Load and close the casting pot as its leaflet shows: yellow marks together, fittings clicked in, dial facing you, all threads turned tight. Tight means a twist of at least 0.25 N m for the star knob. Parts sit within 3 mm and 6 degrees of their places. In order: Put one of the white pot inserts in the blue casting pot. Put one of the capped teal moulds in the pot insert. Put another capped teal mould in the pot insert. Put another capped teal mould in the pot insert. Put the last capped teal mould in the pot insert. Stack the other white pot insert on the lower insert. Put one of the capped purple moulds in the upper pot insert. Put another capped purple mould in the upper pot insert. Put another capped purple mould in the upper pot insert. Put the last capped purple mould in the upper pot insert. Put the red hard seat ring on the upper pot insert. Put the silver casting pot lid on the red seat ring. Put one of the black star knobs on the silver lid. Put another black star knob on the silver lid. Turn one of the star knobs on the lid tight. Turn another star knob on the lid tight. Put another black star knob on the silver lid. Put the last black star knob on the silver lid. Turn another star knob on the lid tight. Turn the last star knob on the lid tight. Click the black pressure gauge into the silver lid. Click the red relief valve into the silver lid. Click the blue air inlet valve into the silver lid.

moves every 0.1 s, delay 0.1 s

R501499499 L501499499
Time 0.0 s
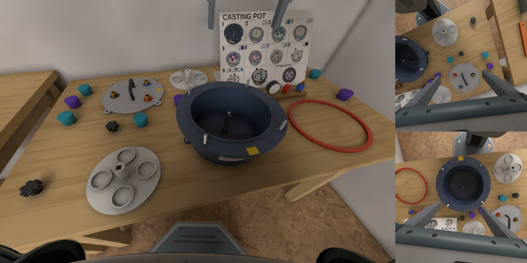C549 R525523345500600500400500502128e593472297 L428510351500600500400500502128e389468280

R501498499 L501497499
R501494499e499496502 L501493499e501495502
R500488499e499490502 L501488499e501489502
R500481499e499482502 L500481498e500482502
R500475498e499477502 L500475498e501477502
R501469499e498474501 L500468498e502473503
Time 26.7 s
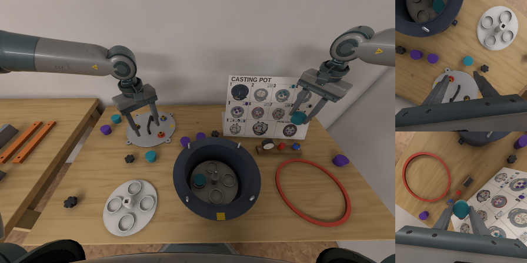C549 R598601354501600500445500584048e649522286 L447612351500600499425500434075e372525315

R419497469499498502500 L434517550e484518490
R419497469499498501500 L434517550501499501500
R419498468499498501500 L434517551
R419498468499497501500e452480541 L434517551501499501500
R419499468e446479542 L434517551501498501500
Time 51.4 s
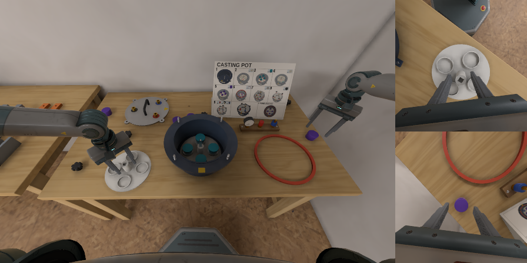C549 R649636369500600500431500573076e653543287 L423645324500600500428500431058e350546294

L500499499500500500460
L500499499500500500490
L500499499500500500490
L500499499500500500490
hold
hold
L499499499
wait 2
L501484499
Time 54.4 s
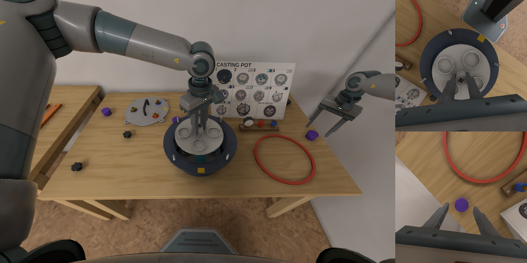C549 R648637368500600500431500573076e652543287 L502609344499600499425499433029e420518336

L499517500
L499509499
hold
hold
hold
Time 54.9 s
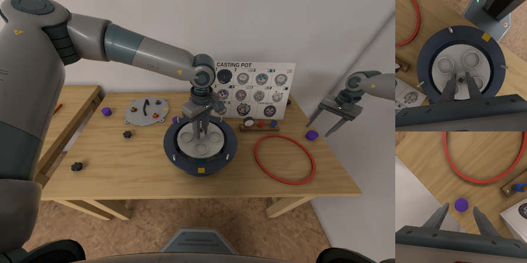C549 R648636369500600500431500573076e652542287 L503615345500600500425500433029e422523338

hold
R499503499 L498506500
R499508499 L497514501
R499514500 L497519501
R499516500 L498520500
R499516500 L499522499
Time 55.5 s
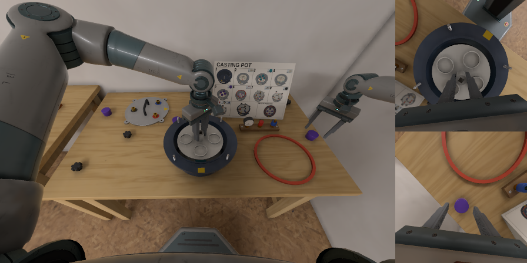C549 R648640369500600500431500573076e652544287 L503619345500600500425500433029e422525338

R499515499 L499526498
R499513499 L499527499
R499510499 L499522499
L499514499
hold
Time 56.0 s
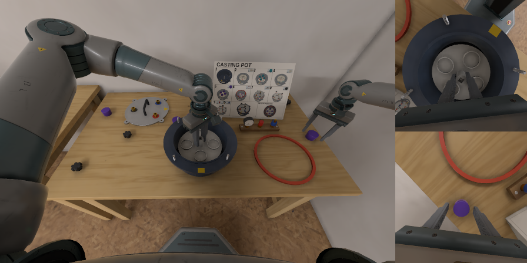C549 R648646369500600500431500573076e651546289 L503629345500600500425500433029e423532340

hold
R499498499500500500460 L499501499500500500517
R499499500500500500460
R499499500500500500460
R499499499500500500490
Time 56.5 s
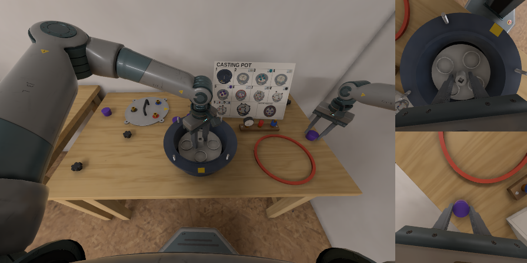C549 R648646369500600500431500573048e651547289 L503630345500600500426500433046e423533340

R499499499500500500490
R499499499500500500490
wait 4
R494484498 L499482499e501489498
R486470496 L498465501e497478495
R466457493 L492448511500498500500e490470492
R446455488 L483444522500496500530e482472490
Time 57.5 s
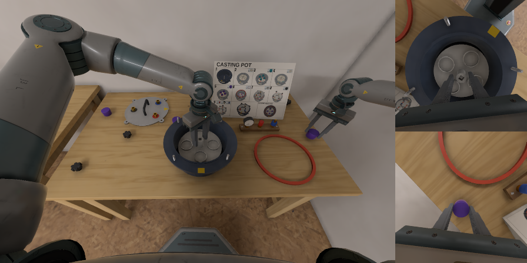C549 R646641368500600500431500573048e651545288 L503624345500600500425500433046e422530339

R429460486 L472452540500493500500e476480490
R421466485 L464464553500492500500e474490491
R417471484e489480513 L459476562500491500500e476499494
R416473484 L457484565500491500500e481504496
R415473483 L456493565500490500500e486510499
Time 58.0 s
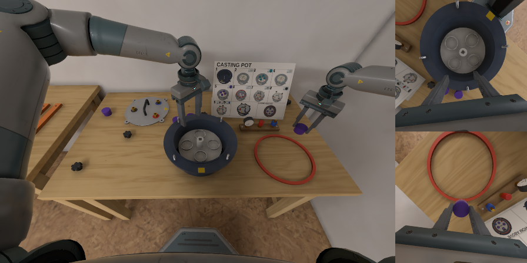C549 R619627364501600501431500573048e651537287 L491608364500600500432500427076e414522336

R415473483 L456505564501490500500e491517502
R415473483 L460524558501490500500e496525505
R414474484 L466544550501491500500
R414474483 L472559541501491501500
R415475483e460477537 L478566532501492501500
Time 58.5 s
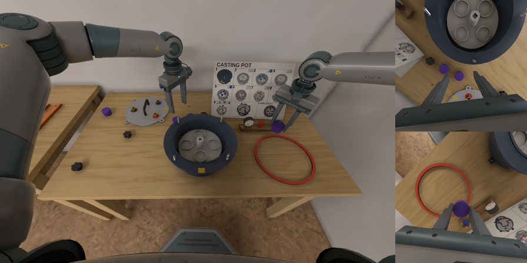C549 R586617358501600501431500573048e643528296 L476615388501600499443500418076e409529336

R414475483e455476538 L485561521
R414478483e450476539 L491550512
R413481483e445479540 L496532505
R413485483e440482540
R413491483e436486539 L499505500
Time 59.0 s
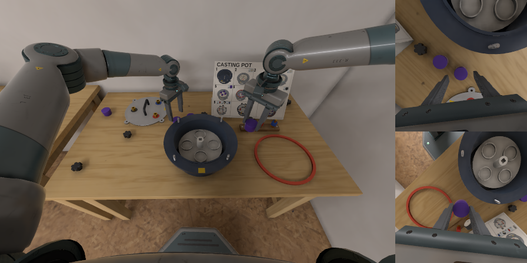C549 R552608351501600500431500573048e626518311 L471636395500600499448499415076e412543339

R415500483e432492538
R424518485e436504536
R438536487e444517533
R461547491e461526526
R481547495
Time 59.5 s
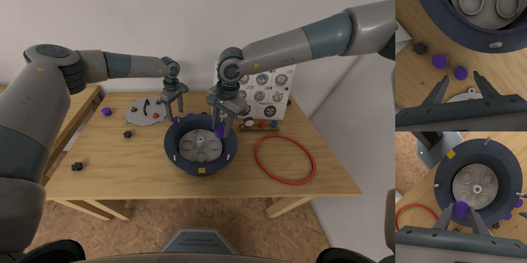C549 R522613346501600500431501573048e601515326 L471637395500600500448500415076e412544339

R494533498
hold
hold
hold
hold
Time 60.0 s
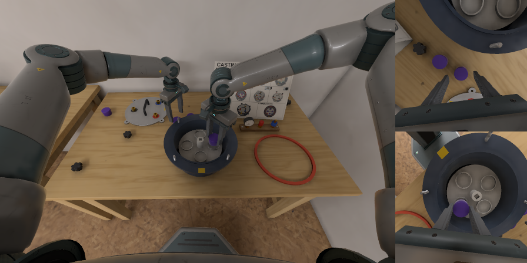C549 R518624345500600500431500573048e595523330 L471637395500600500447500415076e412544339

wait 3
R501499499 L501499498
R502500499
hold
hold
R500499499
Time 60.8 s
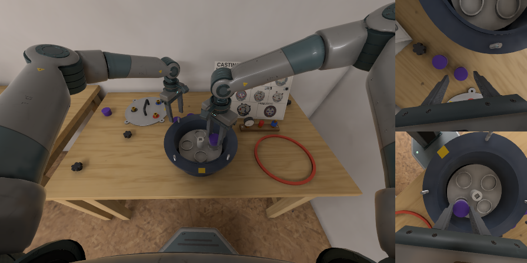C549 R519624345500600500431500573048e595523330 L471637395500600500448500415076e412544339

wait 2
R499505499 L500510500
R499512499 L500520500
R499516498 L500528500
R499515499 L500526500
R500510499 L500518499
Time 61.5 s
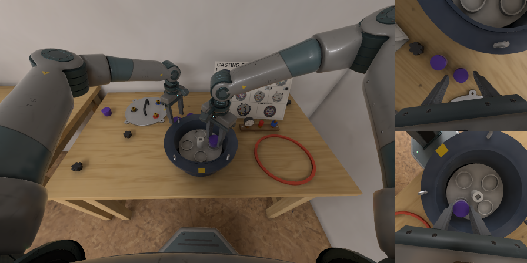C549 R519627345500600500431500573048e595525331 L471642395500600499448500415076e413547339

hold
hold
R500500498500500500511 L501499499501500500460
L500499499500500500460
L500499499500500500460
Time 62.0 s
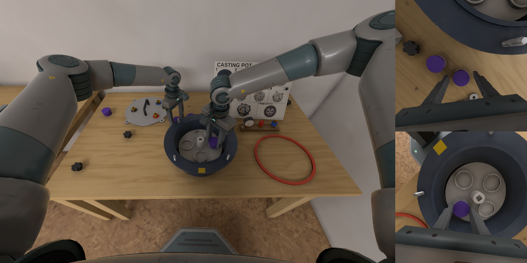C549 R519630345500600500431500573058e595527331 L471646395500600500448500415071e413550339

L500499499500500500460
L500499499500500500490
L500499499500500500490
L500499499500500500490
hold
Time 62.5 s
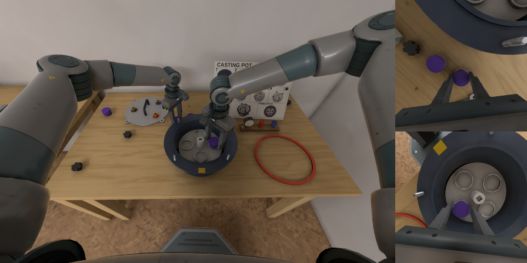C549 R518630345500600500431500573059e594527331 L471646395500600500448500415047e413550339

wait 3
R500480499 L501483497
R502460501 L502466495
R511442509e515468485 L504443488
R524437518e524469480 L506428480
R541447531e533479478 L508421474e490451491
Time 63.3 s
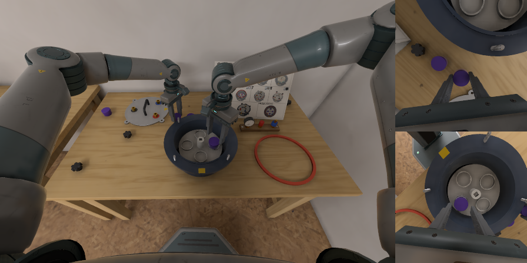C549 R520618346500600500431500573059e597521329 L472636393500600500448500415047e412545339

R554461541e538493480 L511420469e491450489
R563477549e538504483 L514425461e492452487
R567486553e534510485 L517435452e491457487
R568491554e528513488 L521455439e493466488
R568494554e523514491 L524476428e496476491
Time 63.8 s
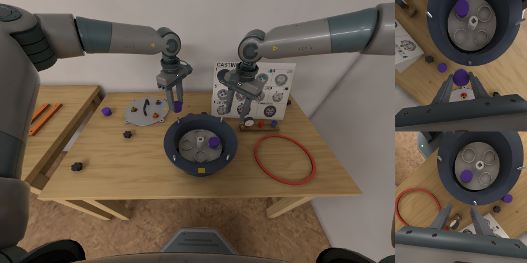C549 R542605364499600499431500573059e611517321 L477606379500600501448501415047e406525334

R568496554e517515495 L526497421e500486495
R567500553e511516499 L526513420e505494500
R559506547 L522533430e510507506
R547512538 L518548445e513519511
R529511523 L511554465e513529513
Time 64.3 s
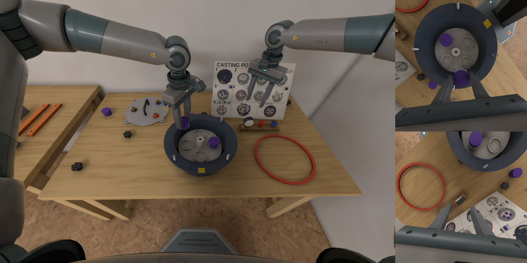C549 R568605385499600499431500573059e618522318 L487608351500600501448501415047e406518332

R514508512 L505550481e508528511
L501533492
hold
L500505498
hold
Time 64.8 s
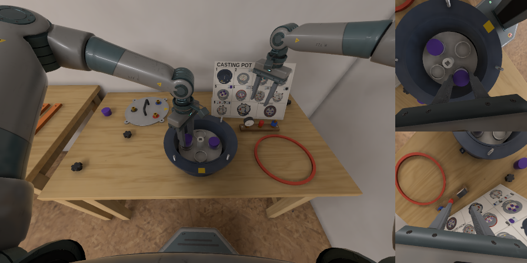C549 R573608390500600500431500573059e619525319 L489624344500600500448500415047e410526335

hold
hold
hold
L499499499
R498498498 L498499499
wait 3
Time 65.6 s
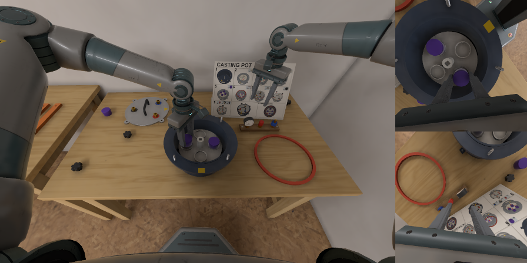C549 R573608390500600500431500573059e619525319 L489624344500600500448500415047e410526336

hold
L499506500
L499512501
L499517501
L499516500500500500511
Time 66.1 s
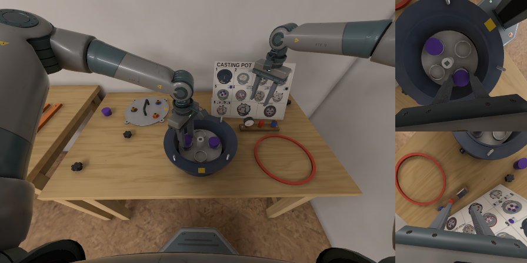C549 R573608390500600500431500573059e619525319 L489626345500600500447500415047e410527336

L499511499
hold
hold
hold
hold
R489498496 L500481499
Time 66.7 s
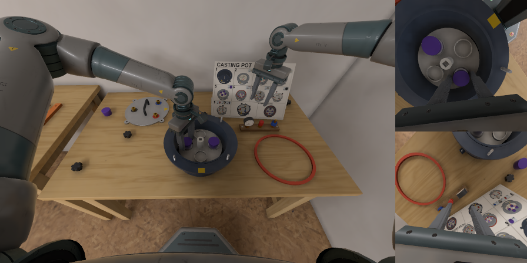C549 R573608389500600500431500573059e619525319 L488630345500600500447500415058e410530337

R479498494 L497463499
R465497490 L484448503
R456497488 L467446506e465472480
R449497486 L447459511e449480474
R445497486500500500518 L432475514e440492470
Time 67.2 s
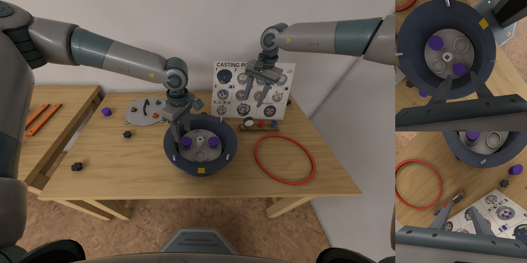C549 R562607387500600500431500573059e615524321 L483615346500600500447500415058e405523333

R445497485 L422491516e434504467
R445497485 L418499517500500500518e436511465
R446497485 L418505517e440514464
R446496485 L418507517e446515464
R446496485 L419510517
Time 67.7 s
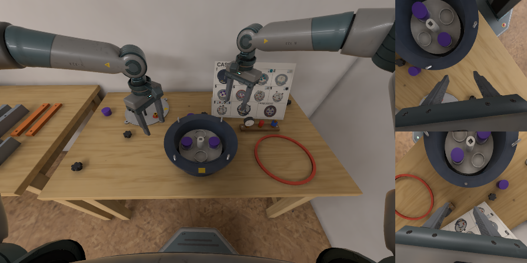C549 R541606381500600500432500573077e605521326 L453612353501600500447500415076e380523320

R446497485 L419512517
R446497485 L419513517
R446498485e460496512 L420514517500499501500e466518467
R447497485 L420514517e471515470
R447497485 L421514517
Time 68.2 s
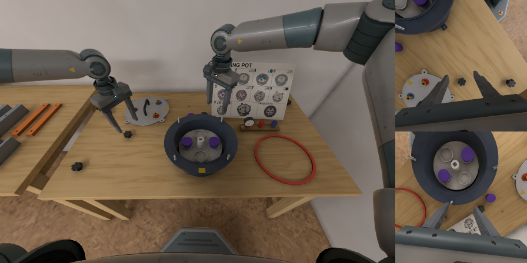C549 R519606376500600500432500573077e591520331 L421617361501600500448500415076e361530304

R447497485 L420513517
R447497484 L420513517
R447498485 L420513517
R447497485 L421513517e490513488
R447498485 L421514517e494511493
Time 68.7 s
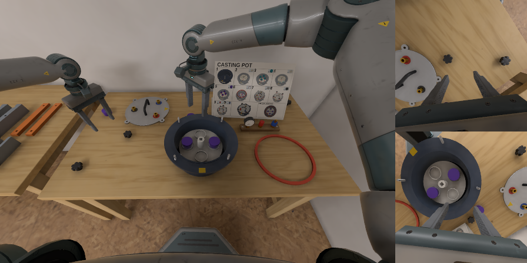C549 R498605371501600500432501573077e575518334 L388623368501600499448500415076e352537294

R447498485 L421514518e498510499
R450501486 L421516518e501512503
R454505487 L424518517e504515508
R467513490 L436522514e507516514
R480518493 L451525511
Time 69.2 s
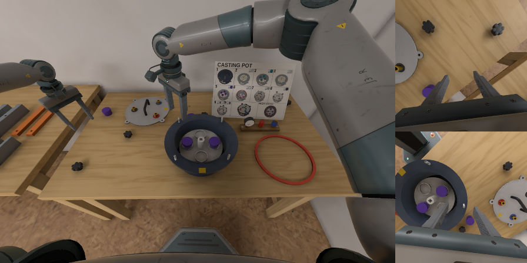C549 R478606365501600500432501573077e557519335 L357630375501600499448500415076e350542292

R492516496 L471519507
hold
L497502501
hold
R501499499500499500500
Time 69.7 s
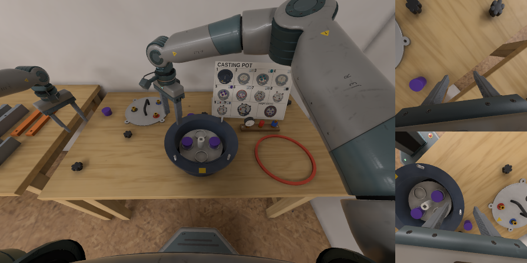C549 R474610364500600500432500573077e552522336 L347636377501600500448500415076e352546295

hold
hold
R501499499
hold
L502498499
R502499498 L503497499
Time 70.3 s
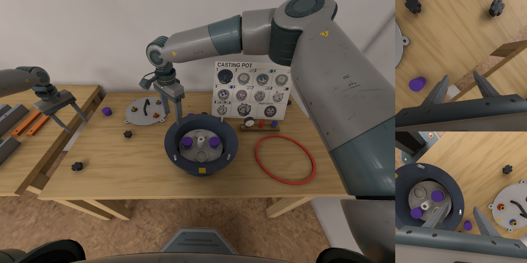C549 R474610364500600500431501572077e552522336 L347637377500600500448500415076e352546295

R503499498
L503497499
R502499499
hold
hold
B501499500
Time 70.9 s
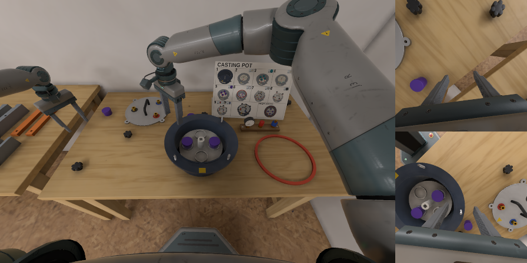C549 R475610364500600500431500572077e552522336 L347636378500600500448500415076e352545295

B508497500
B519492500
B531487499
B541483499
B548481499
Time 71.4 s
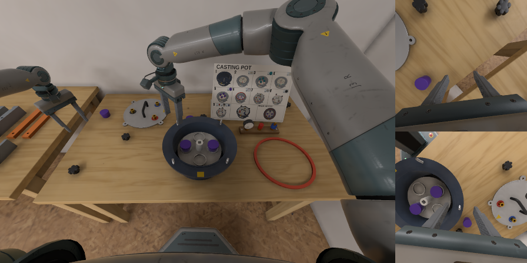C549 R475610365501600500431500572077e553522337 L348636379501600500448500414076e353546297

B550479499
B548480499
B544482499
B536485499
B525489499
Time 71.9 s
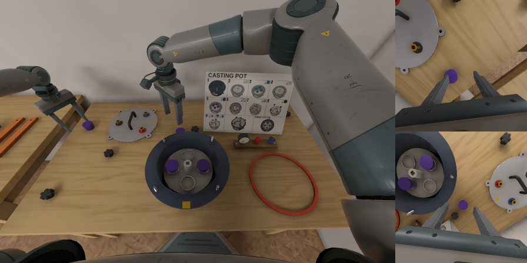C549 R474610364500600499431501572077e552522335 L347636377500600500448500415076e352545294

B513495500
R500497496501500500500
hold
hold
hold
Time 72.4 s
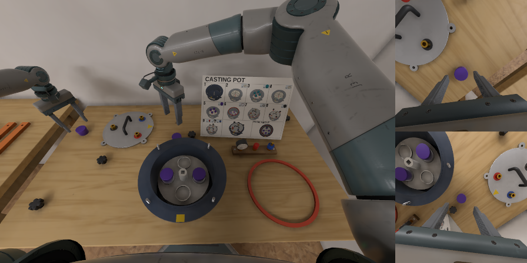C549 R474610364500600500431500572077e552522336 L347636377500600500448500415076e352545294

hold
hold
hold
hold
R501517499
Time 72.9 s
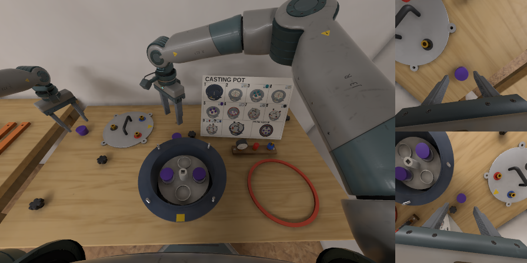C549 R475610364500600500431500572077e552522336 L347636377500600500448500415076e352545295

R502536500
R502556501
R502564501
R501564501
R501559500
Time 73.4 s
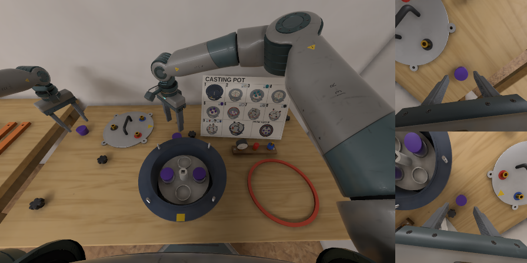C549 R475624365500600500431501572077e551531338 L347636378500600500448500415076e352545295

R501551499e492534503
R501542499e493526501
R501528499
hold
L501498499
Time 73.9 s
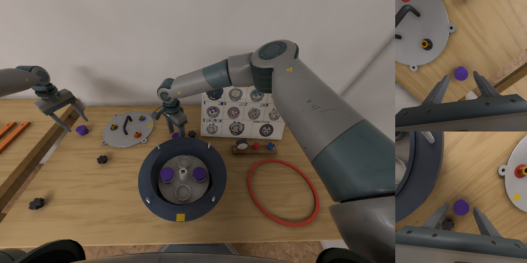C549 R475644365500600500431501572077e549542339 L347636378500600500448500415076e352545295

R501500499500500501460
R501499499500500501460
R501499499500500500460
R501499499500500500490
R501499499500500500490
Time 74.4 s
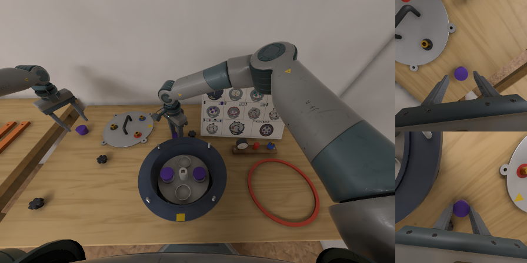C549 R475645365500600500431500572048e549543339 L347635378500600500448500415076e352545295

R501499499500500500490
hold
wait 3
R501483498
R502465496
R502441491
